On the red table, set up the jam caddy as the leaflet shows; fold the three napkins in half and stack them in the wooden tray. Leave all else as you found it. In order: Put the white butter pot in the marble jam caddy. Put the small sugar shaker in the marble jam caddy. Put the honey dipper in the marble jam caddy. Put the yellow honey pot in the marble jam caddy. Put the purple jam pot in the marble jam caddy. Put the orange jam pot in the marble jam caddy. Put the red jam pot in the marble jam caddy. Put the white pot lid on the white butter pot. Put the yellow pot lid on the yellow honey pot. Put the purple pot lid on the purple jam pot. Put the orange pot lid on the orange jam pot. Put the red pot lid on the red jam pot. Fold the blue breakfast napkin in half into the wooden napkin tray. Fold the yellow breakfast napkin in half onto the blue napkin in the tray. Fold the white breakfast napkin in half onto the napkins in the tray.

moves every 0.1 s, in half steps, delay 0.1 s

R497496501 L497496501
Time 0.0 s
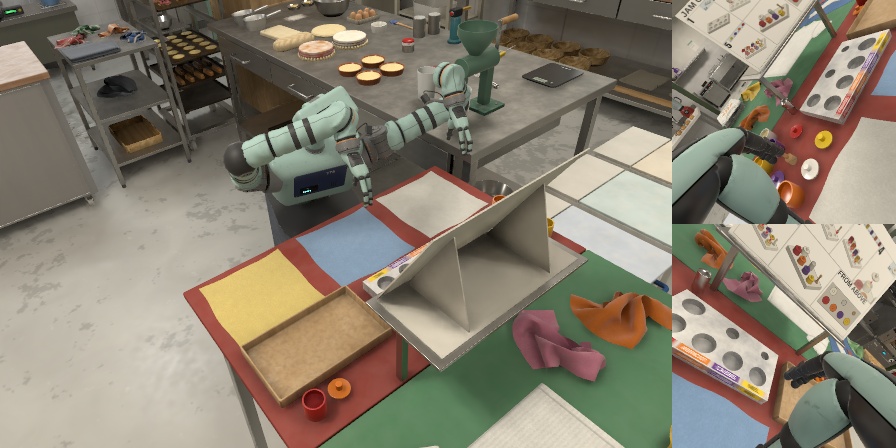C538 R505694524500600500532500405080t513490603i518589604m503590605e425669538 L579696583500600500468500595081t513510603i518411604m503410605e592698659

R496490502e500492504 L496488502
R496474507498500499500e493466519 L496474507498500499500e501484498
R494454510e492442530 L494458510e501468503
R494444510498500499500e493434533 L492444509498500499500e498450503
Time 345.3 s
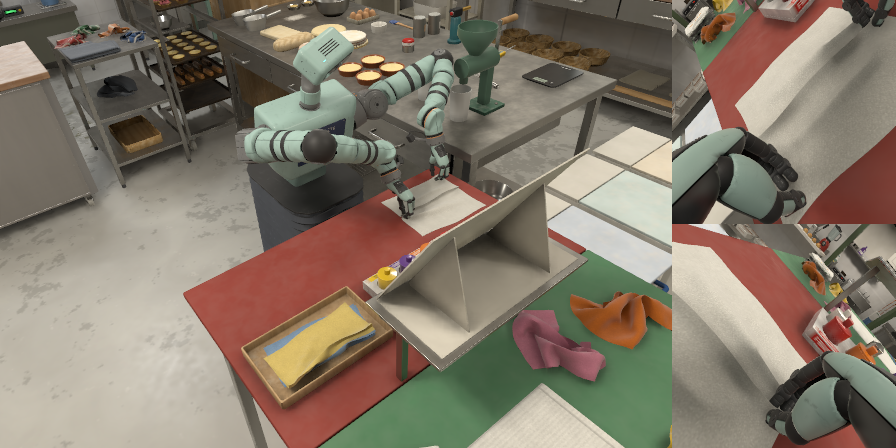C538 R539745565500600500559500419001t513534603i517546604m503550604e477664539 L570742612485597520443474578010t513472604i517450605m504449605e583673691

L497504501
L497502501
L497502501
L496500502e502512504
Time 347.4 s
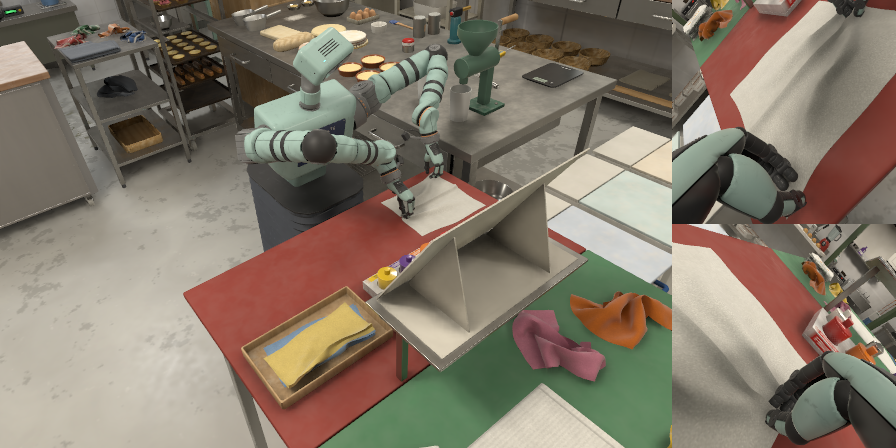C538 R539745565500600500559500419001t513534603i518545604m504549604e477664539 L566744619484597521444474578010t513472604i518450605m504449605e578670696

hold
L499494502
L499486502
L497478501i500499500
L499474497t500503500i500496500m500498500
L507476488498500496500t500504500m500497500
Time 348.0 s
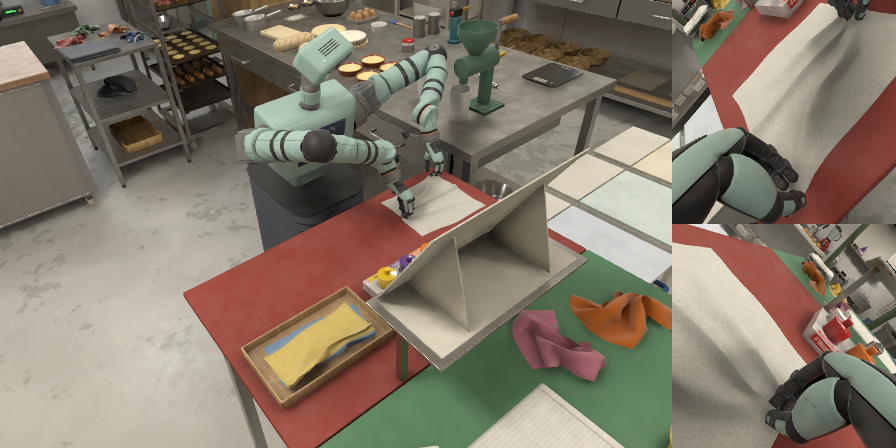C538 R539745565500600500559500419001t513534603i518545604m504549604e477664539 L566741619484597521444474578010t513472604i518450605m504449605e578670697

L513484478494500494500t500503500
L516490472492500493500t500505500i500495500m500495500
L518492473492500493500t500502500i500497500m500497500
L518492473491500495500t500506500i500493500m500494500
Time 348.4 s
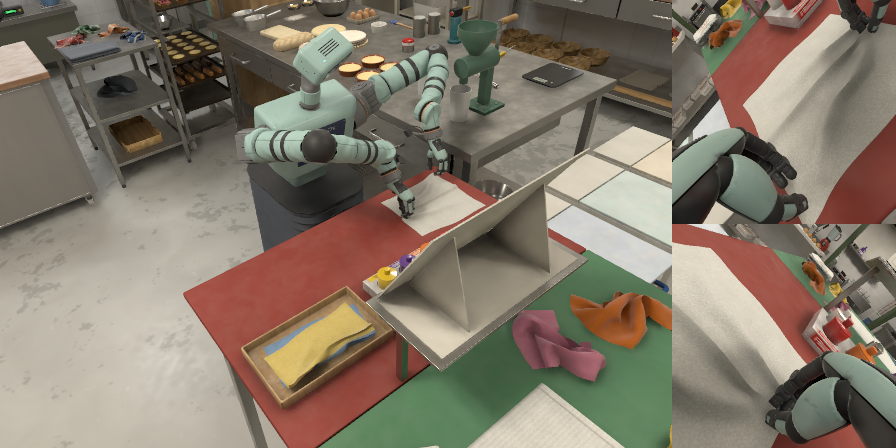C538 R539745565500600500559500419001t513534603i518545604m504549604e477664539 L570738613488598517443479579020t513477604i518445605m504444605e579669694

L519492472491500495500t500503500i500497500m500498500
L519492472492500493500t500507500i500493500m500493500
L518492473492500493500t500502500i500498500m500498500
L518492473492500493500t500507500i500494500m500493500
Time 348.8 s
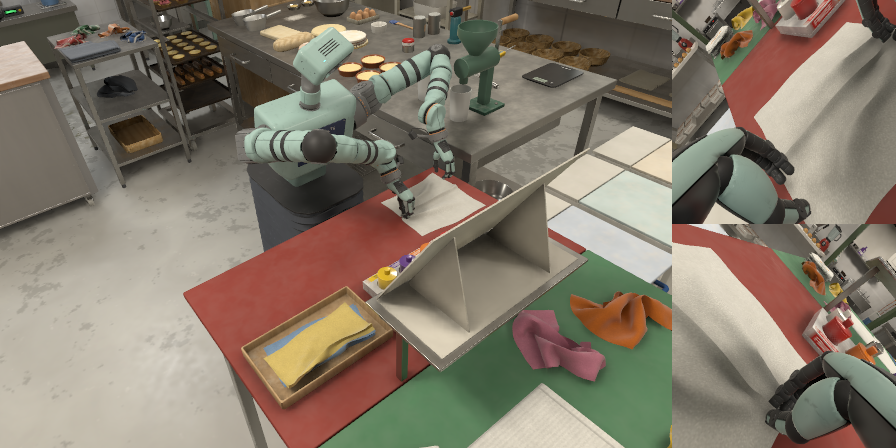C538 R539745565500600500559500419001t513534603i518545604m504549604e477664539 L575737607492599511442486580031t513482604i518439605m504439605e580668691

L516494472492500493500i500495500e502486476
L519498472492500493500i500496500
L519500472492500493500
Rm500497499 L518506473492500493500
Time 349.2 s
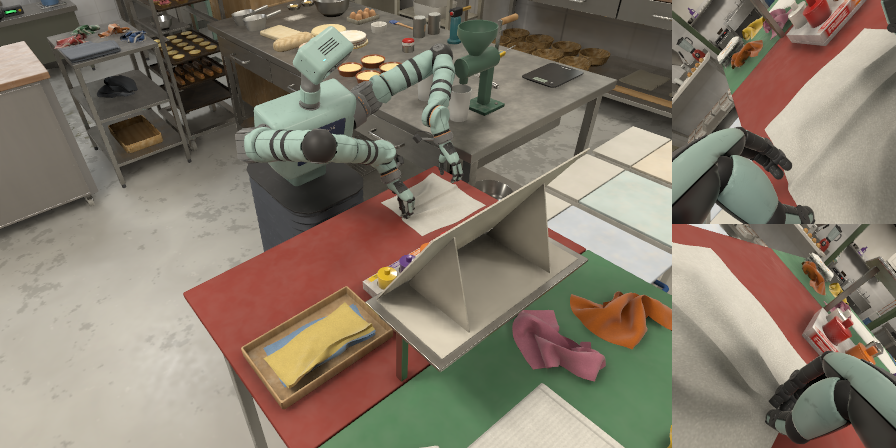C538 R539745565500600500559500419001t513534603i518545604m504549604e477664539 L580737600497600506442494581041t513487604i518434605m504434605e581666685

L515508474491500495500
L509512484493500496500
L503518495e501490482
L498516499
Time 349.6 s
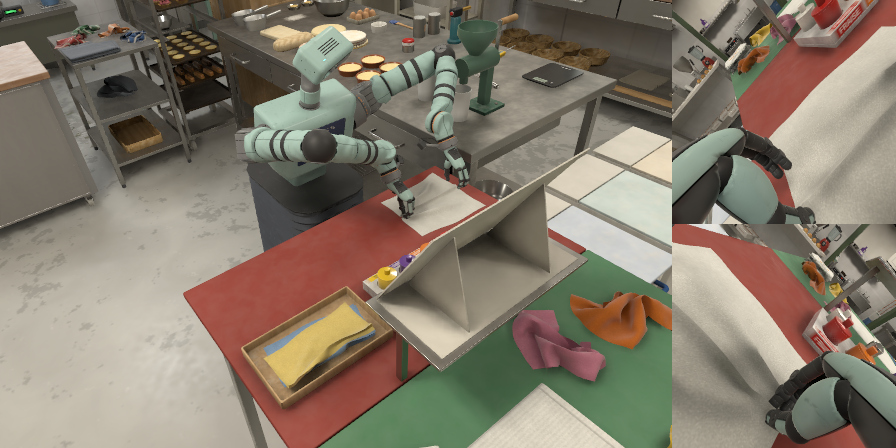C538 R539745565500600500559500419001t513534603i518545604m503549604e477664539 L583740596500600501442499581042t513488604i518434605m504433605e582665681

L498512499
L498508499
L497504501
hold
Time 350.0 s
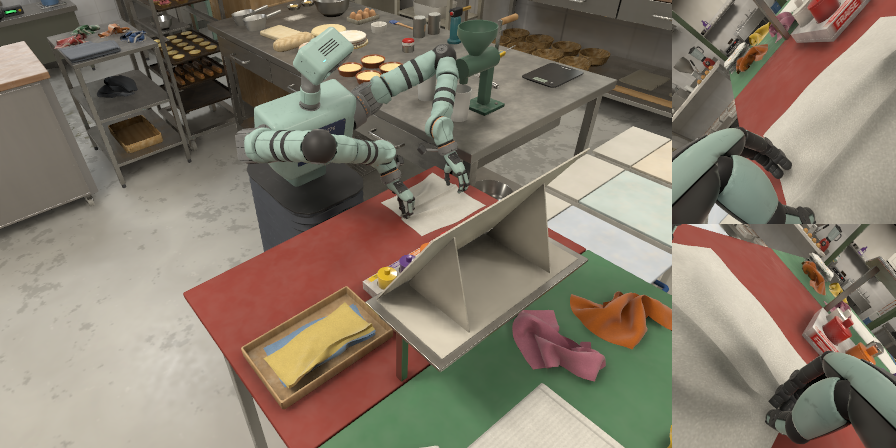C538 R539745565500600500559500419001t513534603i518545604m503549604e477664539 L583743595500600500442500581042t513488604i518434605m504433605e582664679

L497498501
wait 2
L498498499
L499502497
L499506497
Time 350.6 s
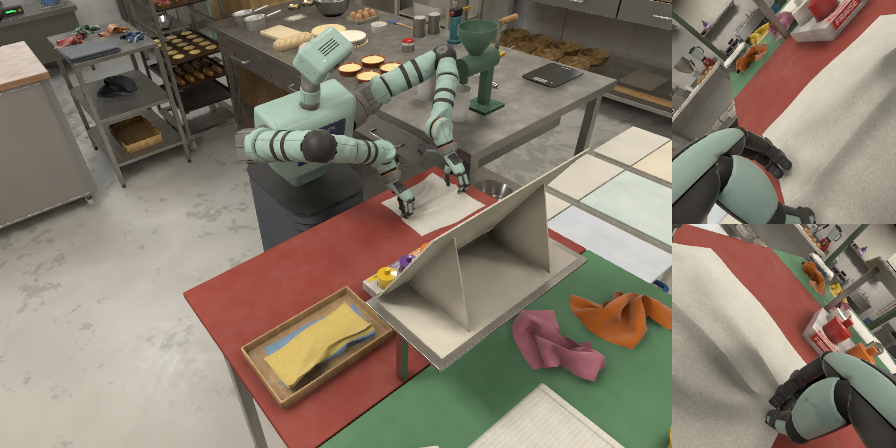C538 R539745565500600500559500419001t513534603i518545604m503549604e477664539 L583744595500600500442500581042t513488604i518434605m504433605e583664679

L498506499
L497506501
hold
L497504501m500499501
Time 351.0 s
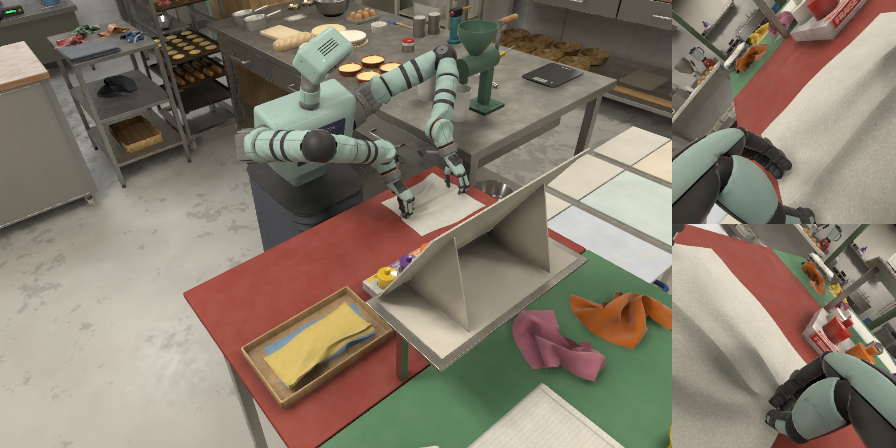C538 R539745565500600500559500419001t513534603i518546604m503549604e477664539 L583744595500600500442500581042t512488604i517434605m503434605e583664678

L497502501
Lt501500501i501499501
Li501498501
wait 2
Lt500495500i500505500m500505500
Lt500489500i500511500m500511500
Lt501494499i500505499m500502499
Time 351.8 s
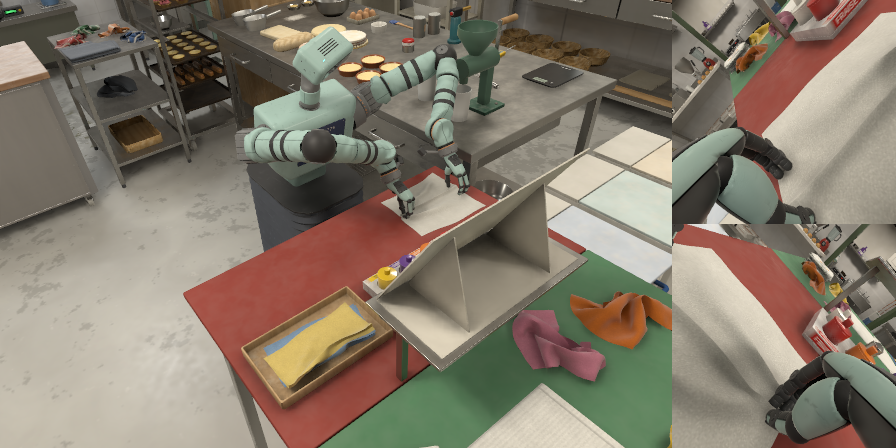C538 R539745565500600500559500419001t513534603i518545604m503549604e477664539 L583744595500600500442500581040t512487605i517435606m503435605e583664678

Lt502479495i500515496m500506498
Lt503468489i500524493m500509497
Lt504465487i499522493m500512497
Li499514495m500510497
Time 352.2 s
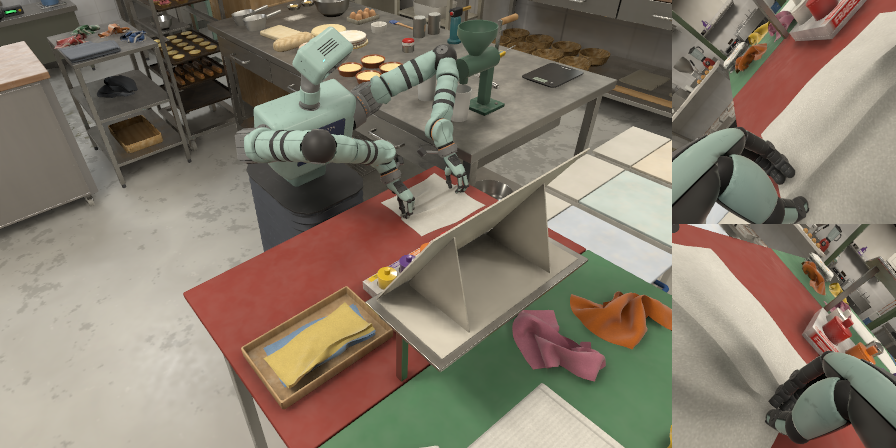C538 R539745565500600500559500419001t513534603i518545604m503548604e477664539 L583745595500600500442500581004t514465600i518453602m503445603e583664678

Lt502485493
Lt502489495i500510497m500502500
Lt501493498i501507498m500501501
Lt501498500i501505500m500500502
Lt500500501i501503500
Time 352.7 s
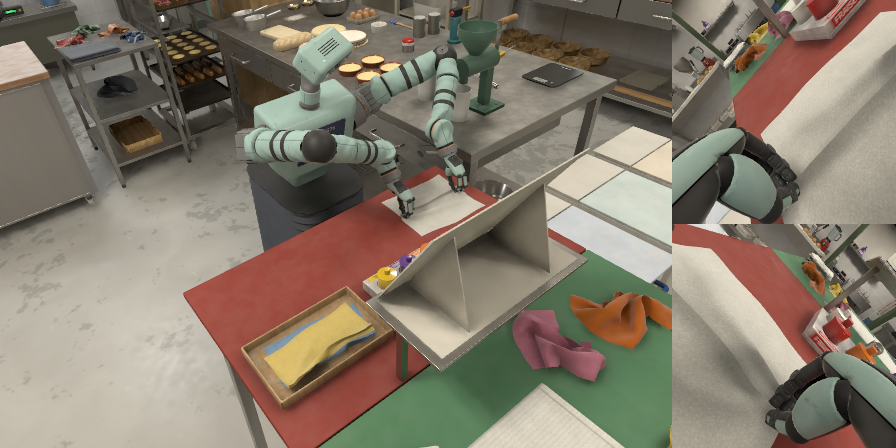C538 R539745565500600500559500419001t513534603i518545604m503548604e477664539 L583745595500600500442500581001t514464601i517452604m503450604e583664678

Lt500502502i500502501m500500501
Lt499503502
Lt500504502i500500501m500499501
Lt500503501
L498502503502500501500m500500501
hold
Lt500502500
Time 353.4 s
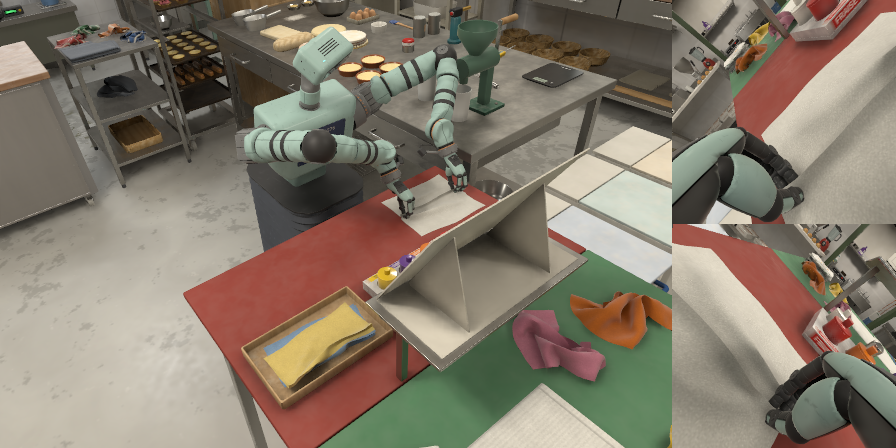C538 R539745565500600500559500419001t513534603i518545604m503548604e477664539 L583744595500600500442500581005t513469603i518452605m503450605e583664678

Lt500507501i500492500m500494500
Li500491501m500493501
Li500490501m500493501
Lt499506501i500491501m500494501
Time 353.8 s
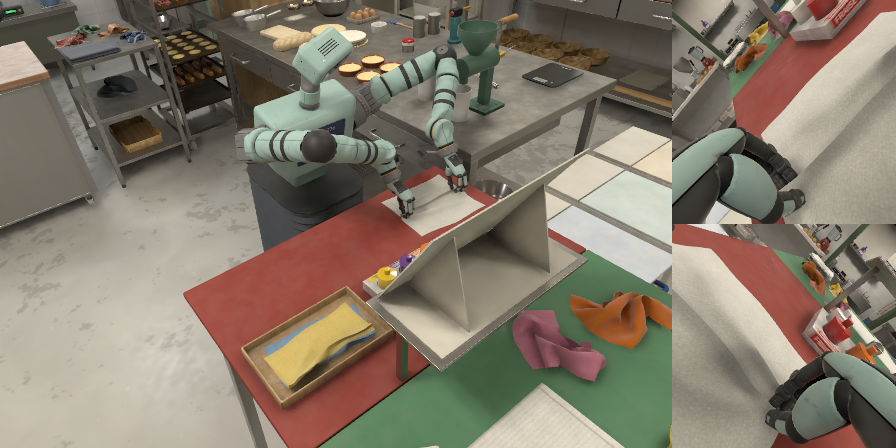C538 R539745565500600500559500419001t513534603i518545604m503548604e477664539 L583745595500600500442500581011t513471603i517449604m503447604e583664678

R498498499 L498498499t499506501i500491501
Lt499506501m500495501
Lt500505501i501495501m500497501
Lt500504501
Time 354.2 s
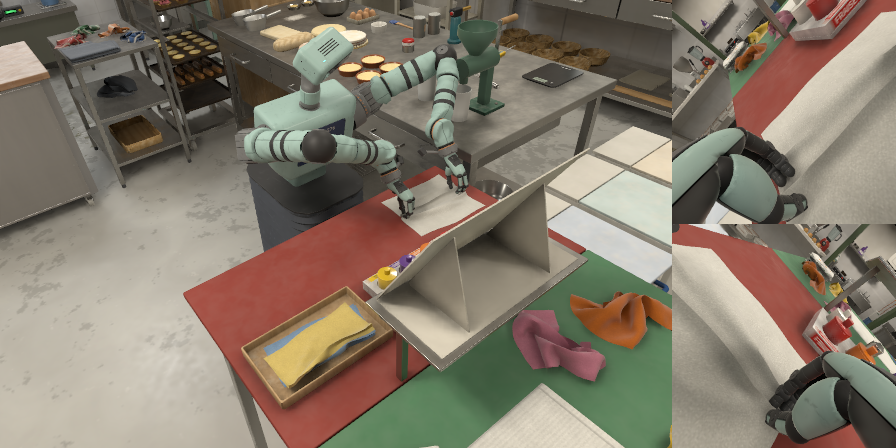C538 R539745565500600500559500419001t513534603i518545604m503548604e477664539 L583744595500600501442499581021t513476604i518443605m503443605e583664678

Li501498502m500499502
Li500499501
Lm500500501
Ri500495499 Lt500499500i500500501
Lt500498499i500500501
Lt500499499i500498500m500498500
Rt501508498i499495498
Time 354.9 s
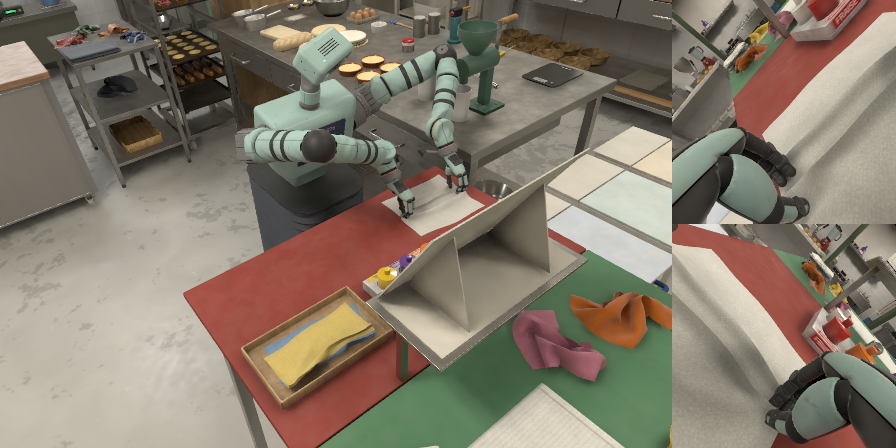C538 R539745565500600500559500419000t513533603i518545605m503548604e477664539 L583744595500600500442500581022t513477604i518443606m503443606e583664678

Lt500496500i500508499m500506499
Rm500497500 L497502501i500507500m500505500
Rt501508497 Li500507500m500505500
Rm500497499 Lt500496500i500502499m500505500
Rt501509497i500494498 Lt500496500
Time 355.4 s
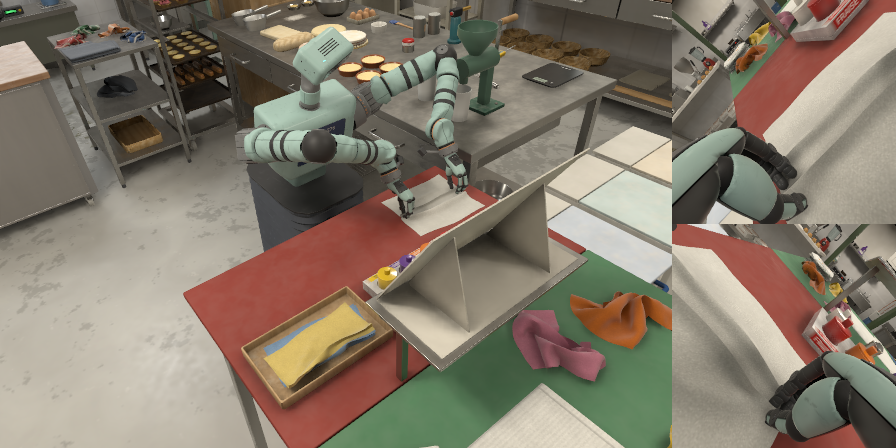C538 R539744565500600500559500419000t513534604i517545605m503547605e477664539 L584744595500600500442500581015t513474604i518445607m503448605e583664678

Lt500496500
Lt500498499i500508498m500501499
Lt499500500i500502499m500501500
Rm500497499 Lt500499500i500504499m500501500
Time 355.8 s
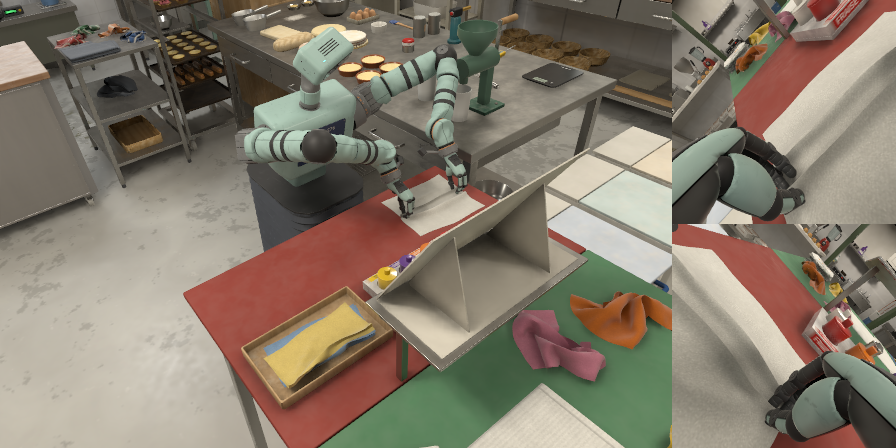C538 R539744565500600500559500419000t513534604i518545605m503547604e477664539 L583744595500600500442500581009t513470604i518445605m504452605e583664678

Lt500495499i500505499m500502500
Lt501491497i500508498m500503499
Lt501491497i499509498
Lm500503499
hold
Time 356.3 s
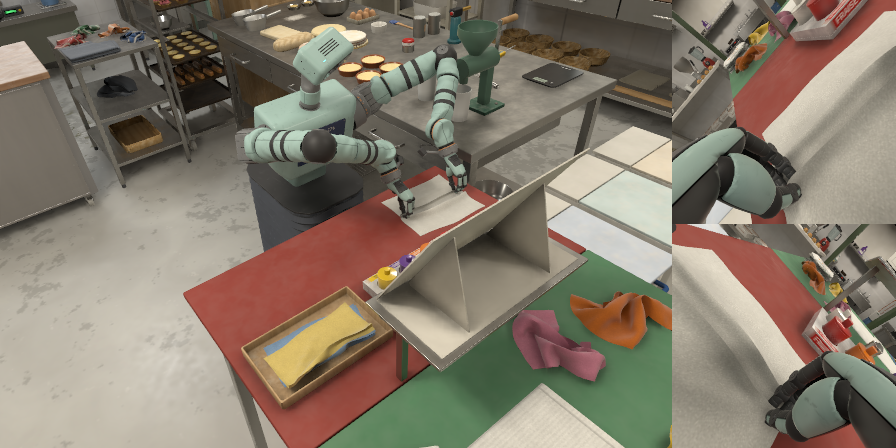C538 R539744565500600500559500419000t513534604i518545605m503547605e477664539 L583744595500600500442500581000t513464602i517450605m503454605e583664678

L498500503
hold
Lt501495498i500505498
L496502502
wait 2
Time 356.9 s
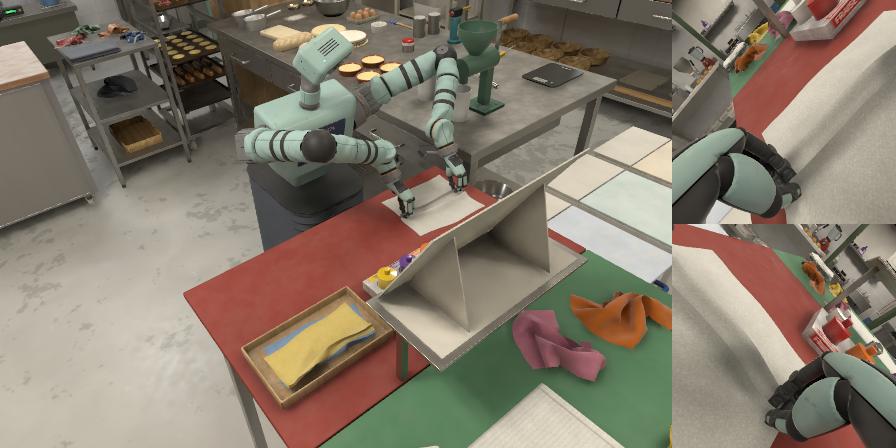C538 R539744565500600500559500419000t513534604i518545605m503547605e477664539 L583745595500600500442500581000t513464602i517451604m503454605e583664678

L498500503
R497498501 L498496503i500504499
R497496501 L496494502
R497492501 L497490501
R497486501 L497484501
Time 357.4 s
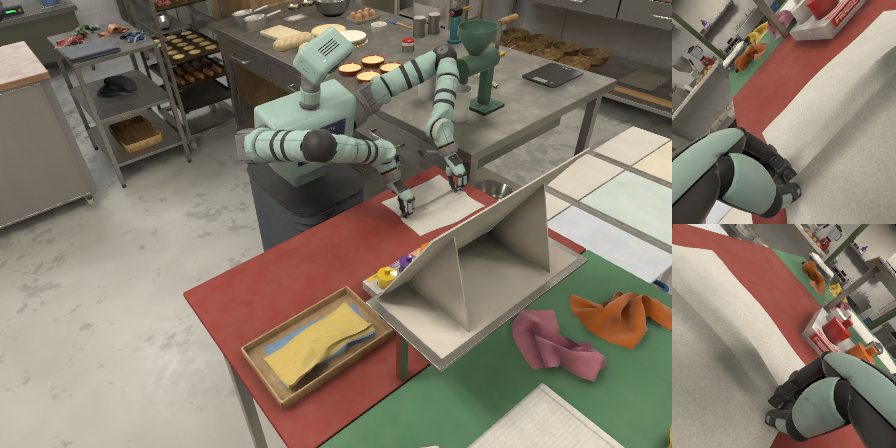C538 R539744565500600500559500419000t513534604i518545605m503547605e477664539 L583744595500600501442499581000t513464602i517451605m503455605e583664678

R497480501 L497480501
R497476501 L497474501
R497472501 L497470501
R497468501 L497468501
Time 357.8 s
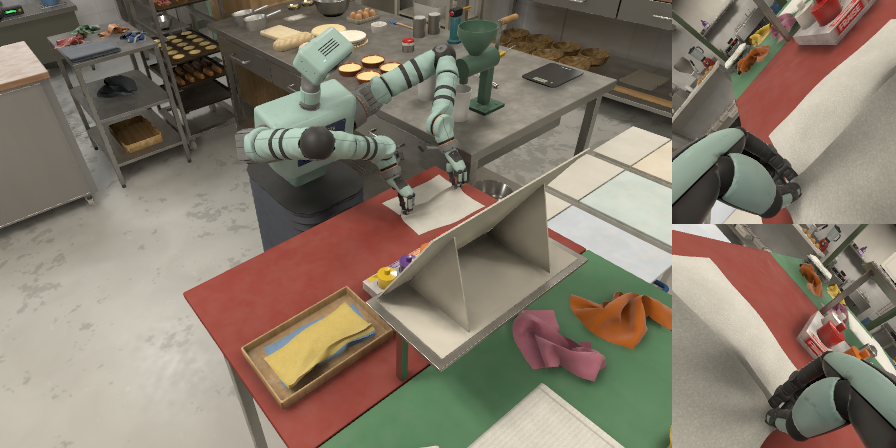C538 R539739565500600500559500419000t513534604i518545605m503547604e476661539 L583739595500600501442499581000t514464602i517452605m503455605e582664681

R497468501 L497468501
R497480501 L497478501
R497492501
hold
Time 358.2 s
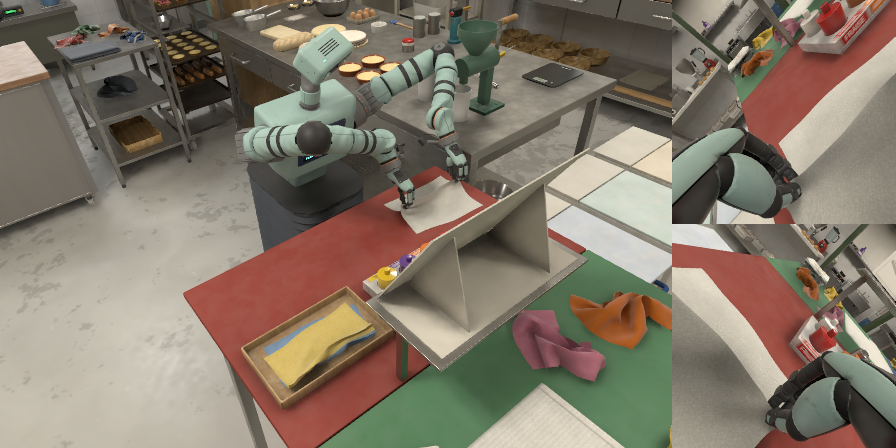C538 R539735565500600500559500419000t513534604i518545605m503547604e475658539 L583735595500600501442499581000t514464602i517452605m503455605e581664683

hold
hold
hold
hold
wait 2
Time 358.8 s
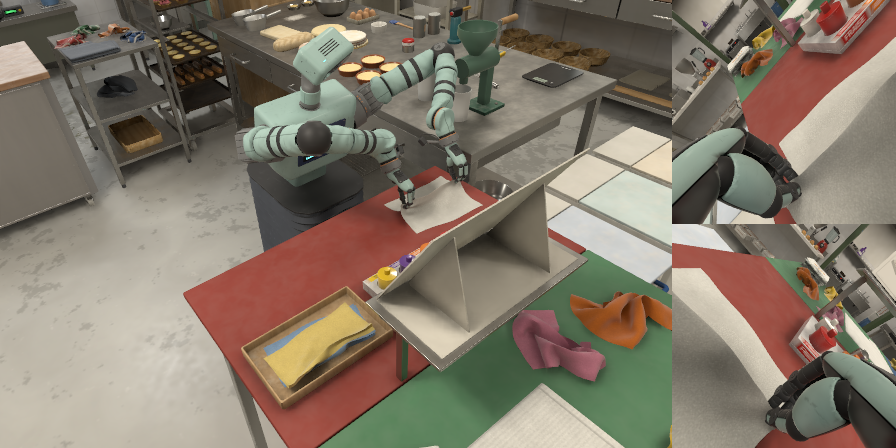C538 R539735565500600500559500419000t513534604i518545605m503547604e475658539 L583735595500600501442499581000t514464602i517452605m503455605e581664683

hold
hold
R497496501
hold
Lm500502499
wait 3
R497496501 L497494501
R497490501 L497488501
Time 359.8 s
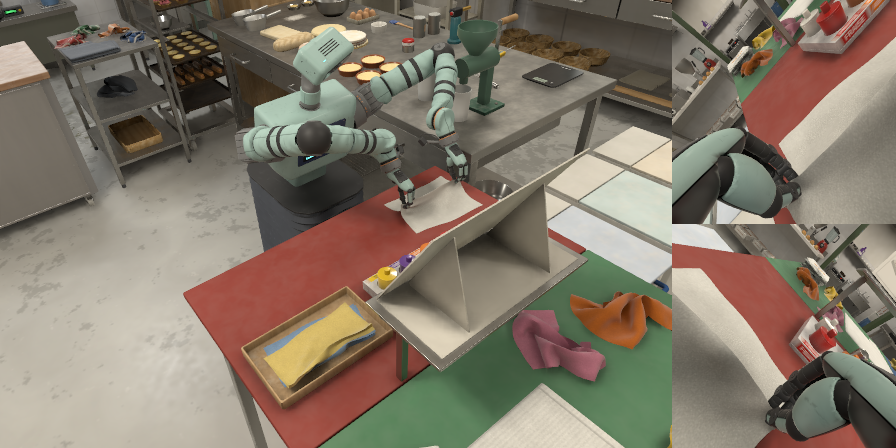C538 R539735565500600500559500419000t513534604i518545605m503547604e475658539 L583735595500600501442499581000t514464602i517452605m503455605e581664683

R496482502 L495482501
R496474502 L494474503
R496468502 L494468506498500499500
R494464503 L493462508
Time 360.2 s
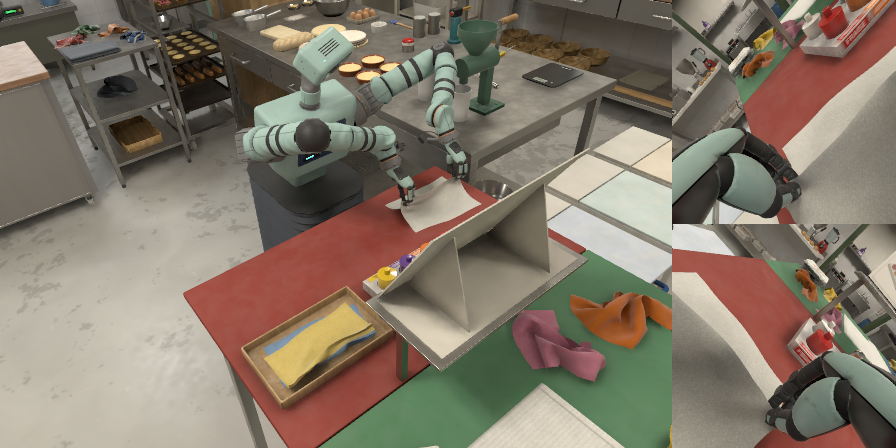C538 R539731565500600500559500419000t513534604i518545605m503547604e473655540 L583731596500600501442499581000t514464602i517452605m503455605e581665686

R494458503 L492458507
R494456506 L492456507
R494456506 L491456508
R490460510 L489460512
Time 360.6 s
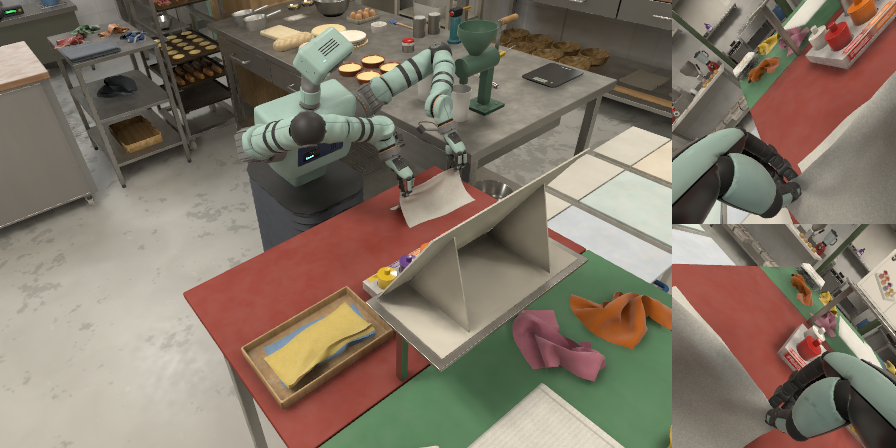C538 R538722566500600500559500419000t513534604i518545605m503546604e470649541 L582722597500600500442500581000t514464602i517452605m503455604e580666690

R486462515 L486462515
R484464519 L483464520
R482464522 L481466524
R480468523 L480468526
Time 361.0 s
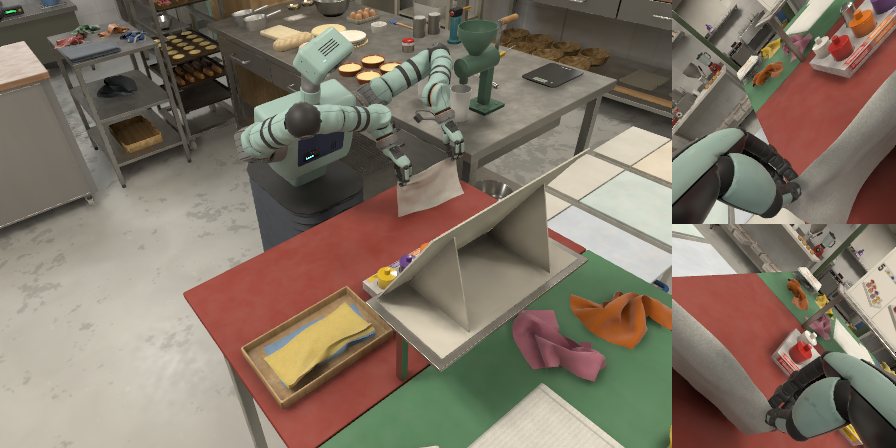C538 R535715570500600500559500419000t513534604i518545605m503546604e468644543 L579715601500600500442500581000t514464602i517452604m503455604e579669694

R480470523 L479470525
R482474522 L481472521
R485478517 L483478518
R488482514 L488482514
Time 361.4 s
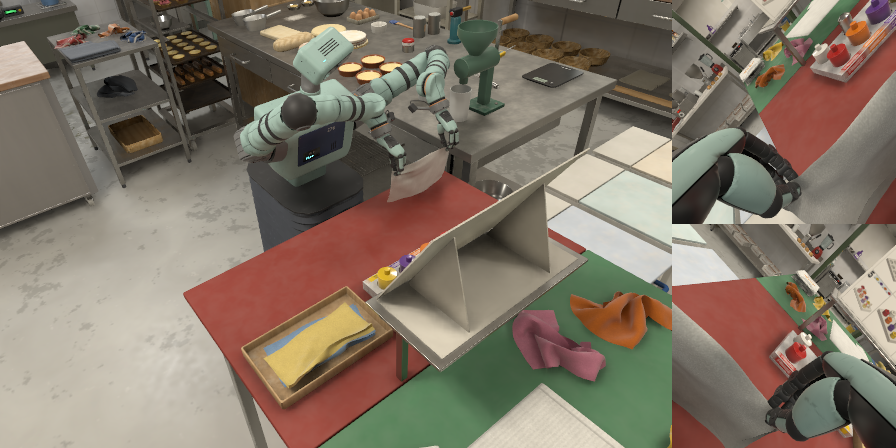C538 R532709575500600500559500419000t513534604i518545605m503546604e466640545 L575709606500600500442500581000t514464602i517452604m503455604e578672698

R490484510 L490486510
R492488507 L491488508
R493492505 L494490506
hold
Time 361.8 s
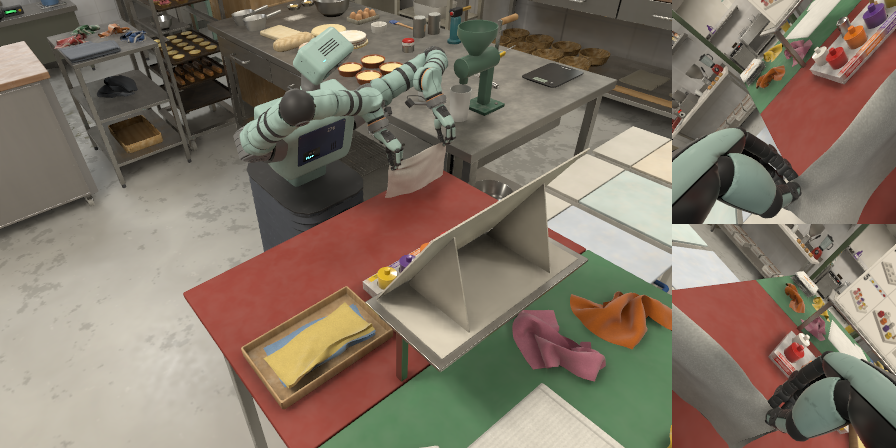C538 R530706577500600500559500419000t513534604i518545605m503546604e465639546 L574707608500600500442500581000t514464602i517452604m503455604e578673699

R496496502
L496496500
hold
hold
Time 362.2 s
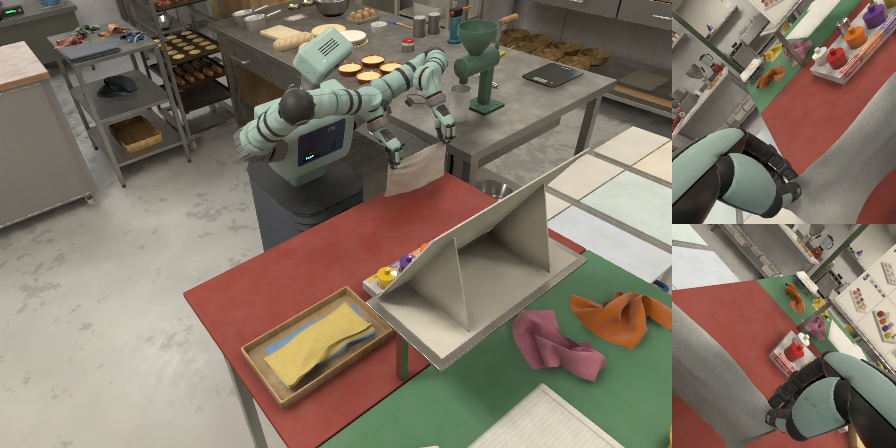C538 R530706577500600500559500419000t513534604i518545605m503546604e465639546 L574706608500600500442500581000t514464602i517452604m503455604e578673699

hold
hold
R496498500
hold
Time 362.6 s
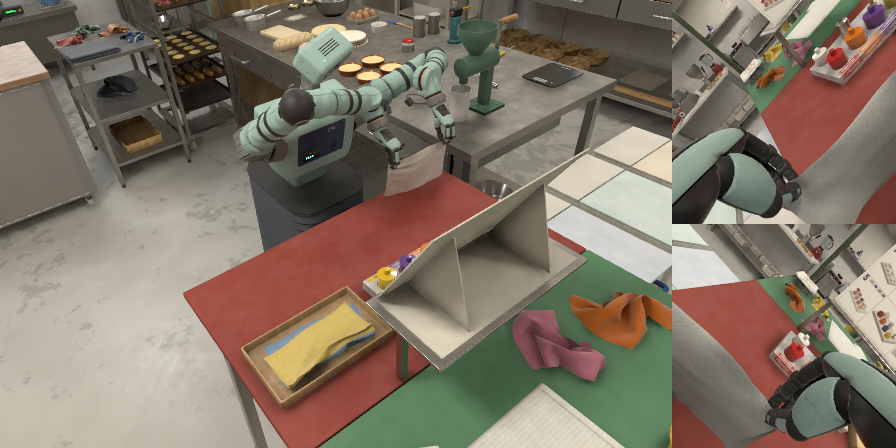C538 R530706577500600500559500419000t513534604i518545605m503546604e465639546 L574706608500600500442500581000t514463602i517452604m503455604e578673699

hold
hold
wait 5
Le504506498
Le509516496
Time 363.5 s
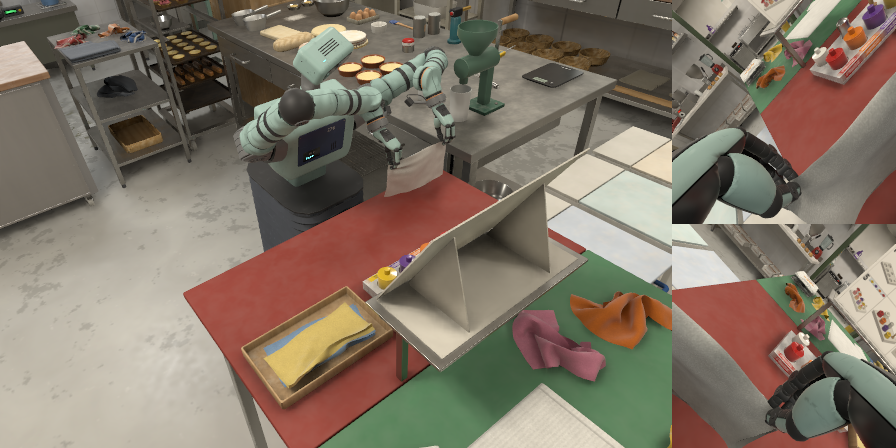C538 R530706577500600500559500419000t513534604i518545605m503546604e465639546 L574706608500600500442500581000t514463602i517452604m503455604e578674699

Le511520493
Le513524494
Le514528492
Re503508495 Le513530489
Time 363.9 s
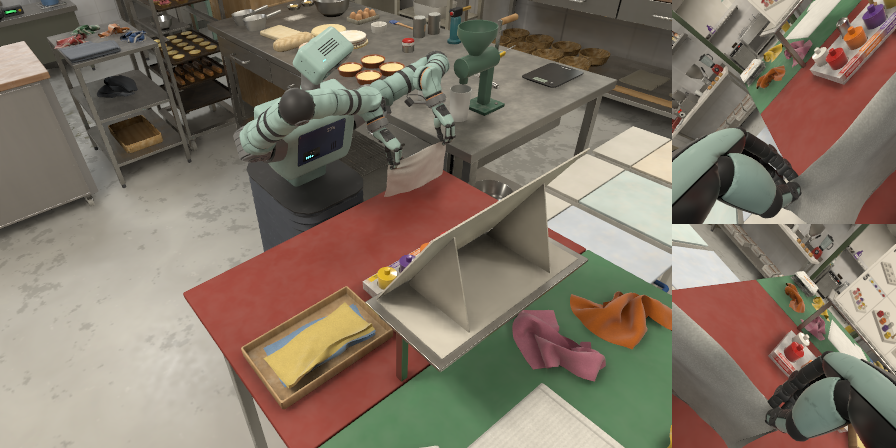C538 R530706577500600500559500419000t513534604i518545605m503546604e465639546 L574706608500600500442500581000t514463602i517452604m503455604e581679697

Le515534486
Le518542481
Le518542481
R497496501
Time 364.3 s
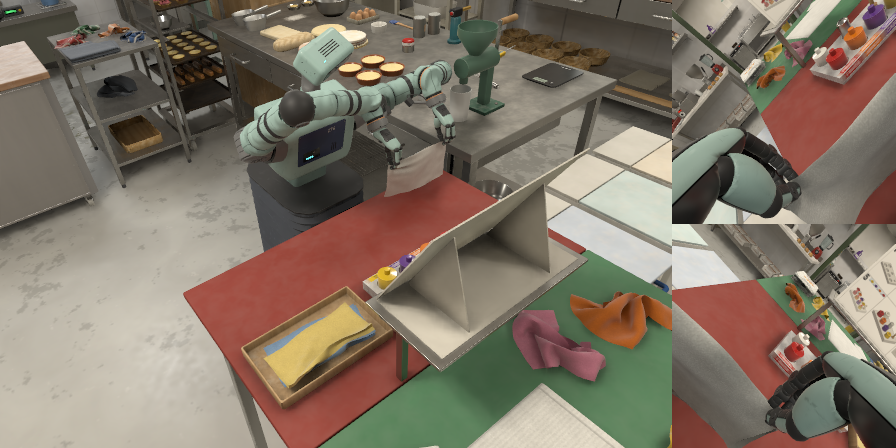C538 R530706577500600500559500419000t513534604i518545605m503546604e465639546 L574706608500600500442500581000t514463602i517452604m503455604e584688693

hold
hold
hold
hold
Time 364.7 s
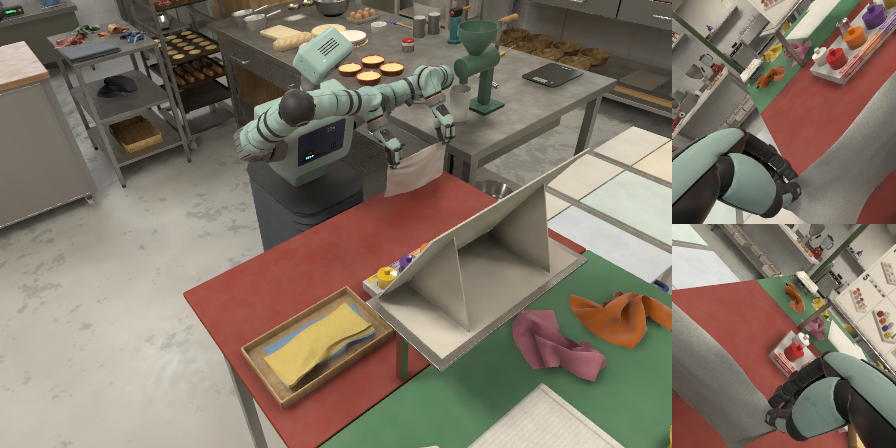C538 R530706577500600500559500419000t513534604i518545605m503546604e465639546 L574706608500600500442500581000t514463602i517452604m503455604e585688693

hold
hold
L496496502
Le507522492
Le512536479
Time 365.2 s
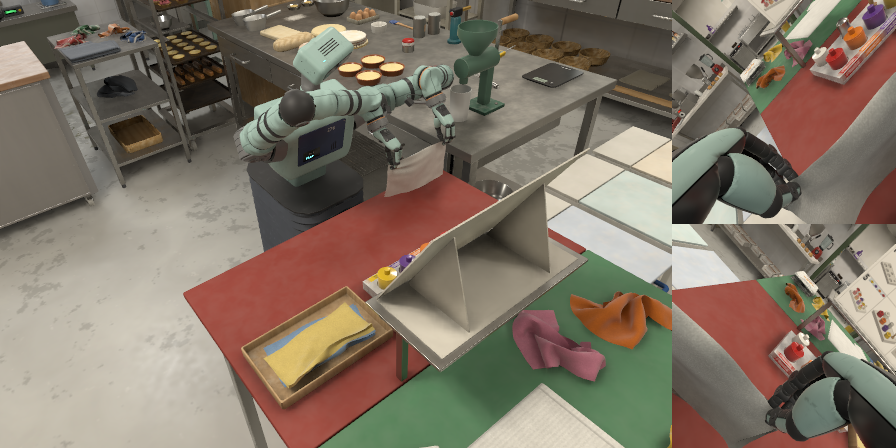C538 R530706577500600500559500419000t513534604i518545605m503546604e465639546 L574706608500600500442500581000t514463602i517452604m503455604e585690692

R494498494 L494496494
R492498486 L492498486
R485496478 L485498478
R479496469 L479496469e506454478
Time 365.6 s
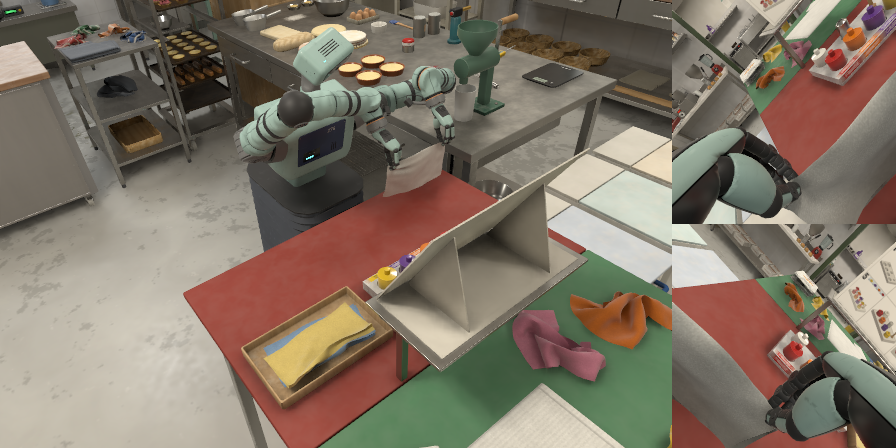C538 R529706575500600500559500419000t513534604i518545605m503546604e463639543 L573706606500600500442500581000t514463602i517452604m503455604e586687689

R473498459 L474494462e511458465
R472498453 L471494455e519474444
R471498451 L471496451e525504425
R471498451 L471498451e526520411
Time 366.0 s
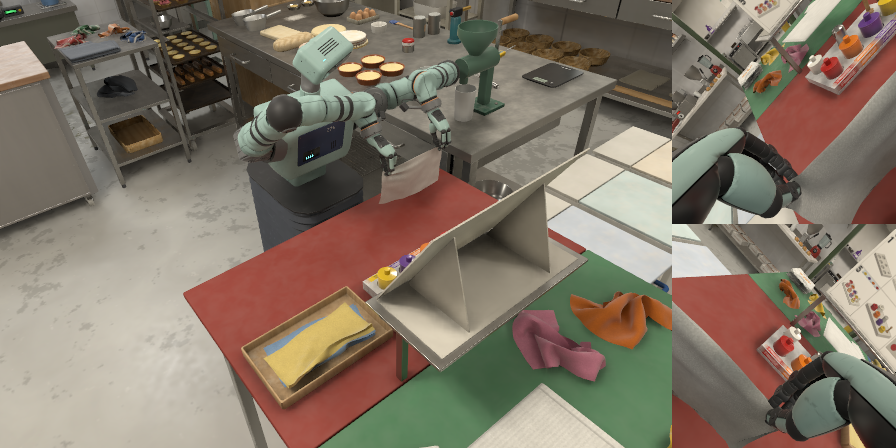C538 R523706566500600500559500419000t513534604i518545605m503546604e454640536 L567706597500600501441500581000t514463602i518452604m503455604e590681677

R470496452498500499500 L468496451
R469496454 L465494452
R466498455 L464496454
R466498455 L463496456
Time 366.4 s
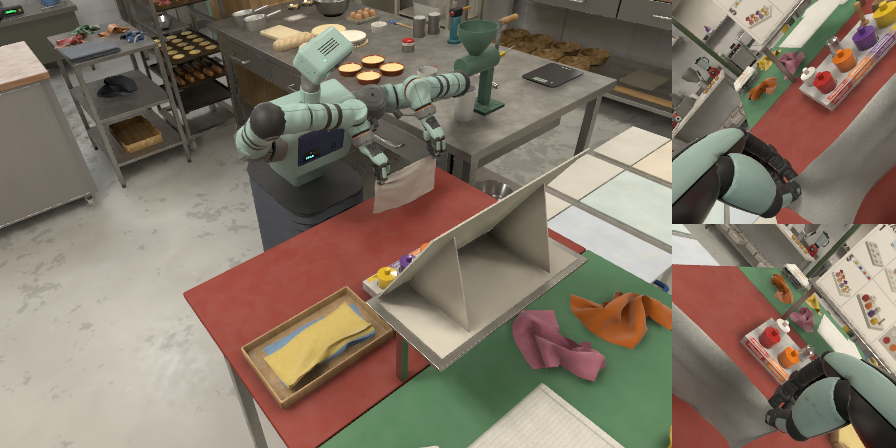C538 R517706555501600500559500419000t513534604i518545605m503546604e444641530 L561706586500600501441500581000t514463602i518452604m503455604e593682658

R466498455 L464496454
R466496455 L466496455
R464496454 L465496457
R463498456 L465496457
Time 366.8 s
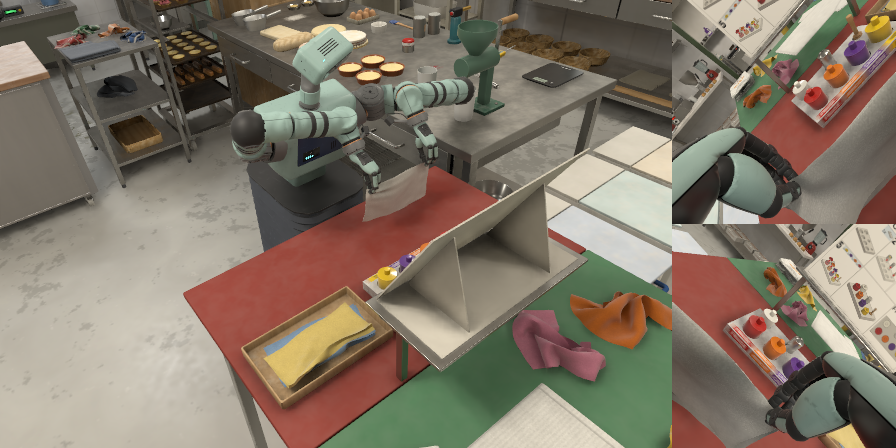C538 R510706544501600500559500419000t513534604i518545605m503546604e431643526 L554706576500600501441500581000t514463602i518452604m503455604e592681643

R468498460 L468498460
R473496466 L472498465
R479496472 L478496474
R484498479 L483496481
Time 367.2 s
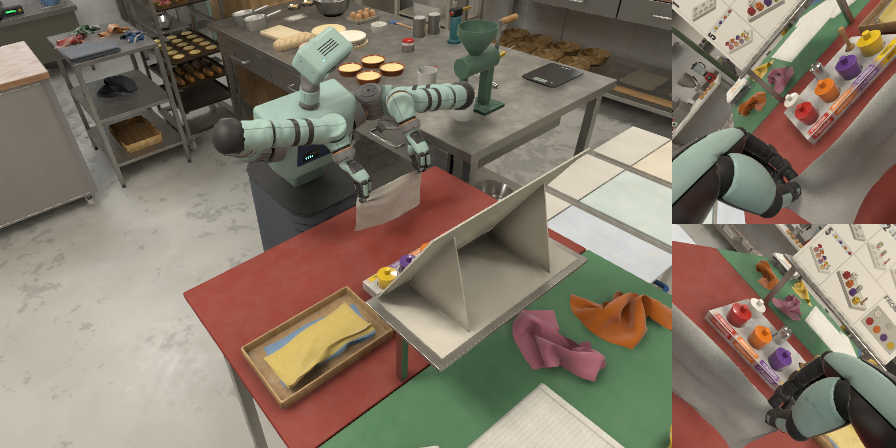C538 R504706535501600500559500419000t513534604i518545605m503546604e422646524 L547706567500600501442500581000t514463602i518452604m503455604e589679632

R487498486 L487496486
R491496492 L490496490
R495496497
L497498501
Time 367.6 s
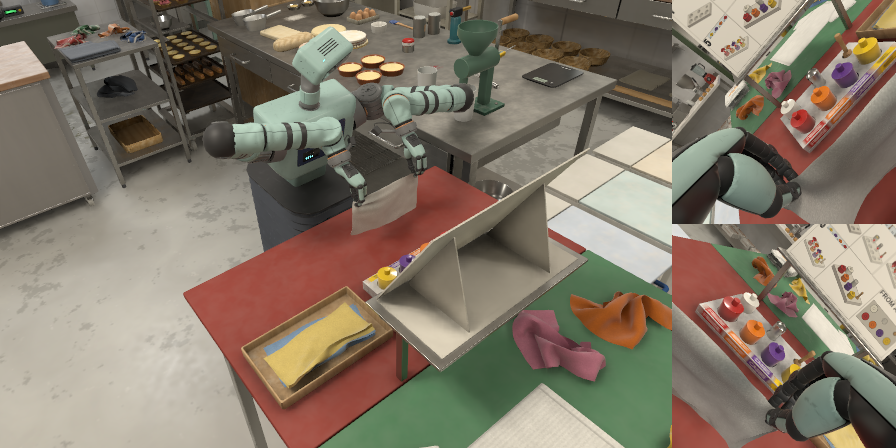C538 R501706532500600500559500419000t513534604i518545605m503546604e419646524 L545706564500600500442500581000t514463602i518452604m503455604e588679628

hold
R499498502
hold
hold
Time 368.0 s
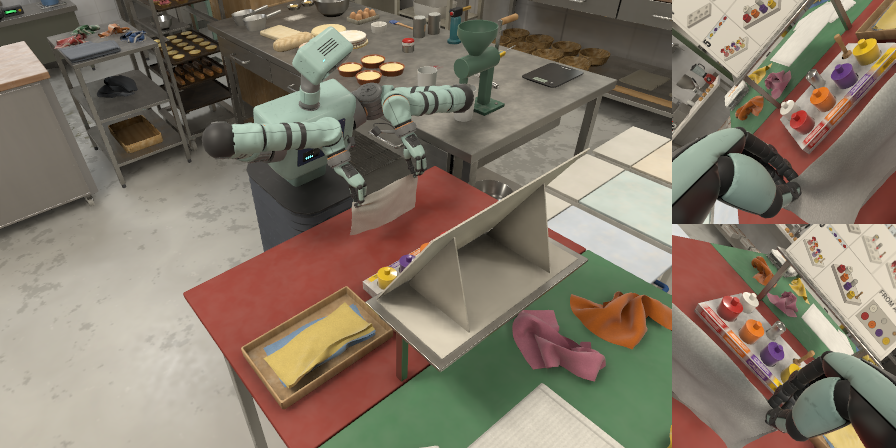C538 R501706532500600500559500419000t513534604i518545605m503546604e419646524 L545706564500600500442500581000t514463602i518452604m503455604e588679628

R499496502
hold
hold
hold
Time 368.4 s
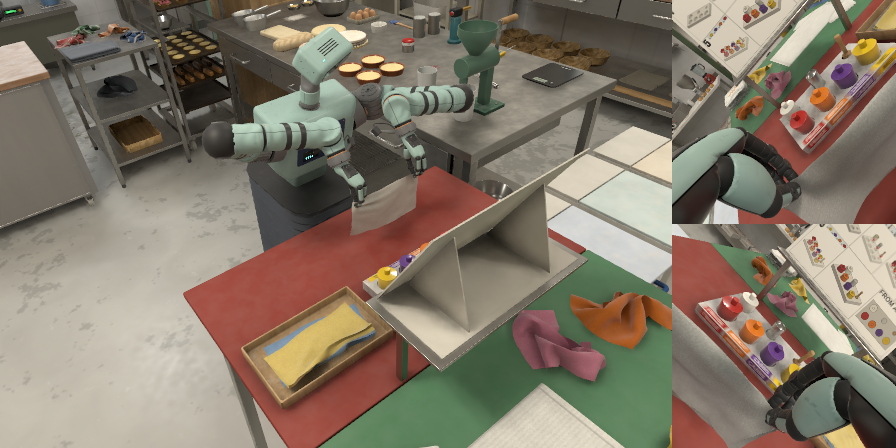C538 R501706532500600500559500419000t513534604i518545605m503546604e419646524 L545706564500600500442500581000t514463602i518452604m503455604e588679628

hold
hold
hold
hold
B500496500
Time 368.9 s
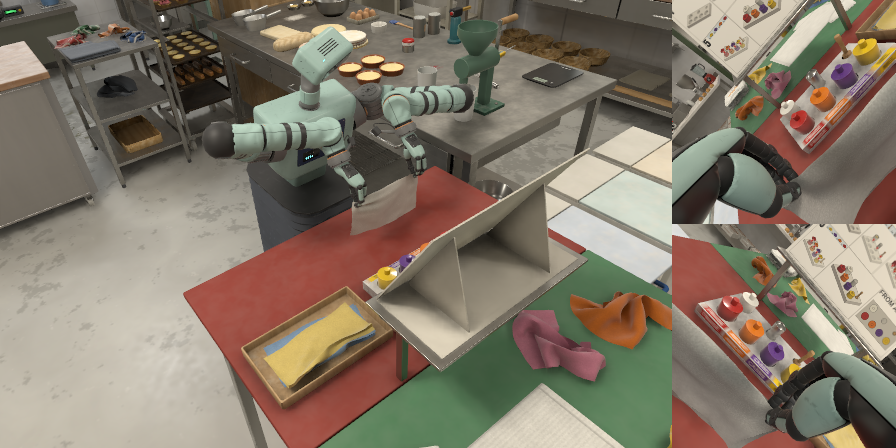C538 R501706532500600500559500419000t513534604i518545605m503546604e419646524 L545706564500600500442500581000t514463602i518452604m503455604e588679628

B500488500
L496496500 B501479500
B501470500
B501461500
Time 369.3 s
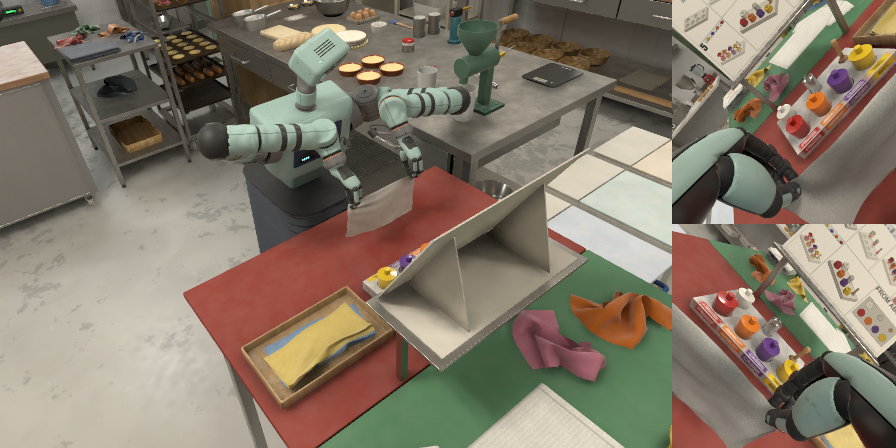C538 R495706527500600500559500419000t513534604i518545605m503546604e411647518 L539706559500600500442500581000t514463602i518452604m503455604e581679623

R494498499 B501454500
B501447500
B501441500
B501438500
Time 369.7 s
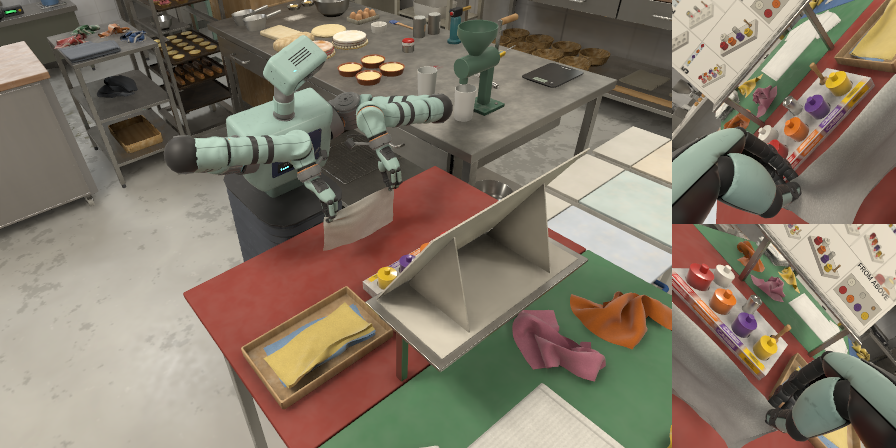C538 R476706513500600500559500419000t513534604i518545605m503546604e393646504 L520706545500600500442500581000t514463602i518452604m503455604e562679609

B501435500
B502433500
B502433500
B501435500
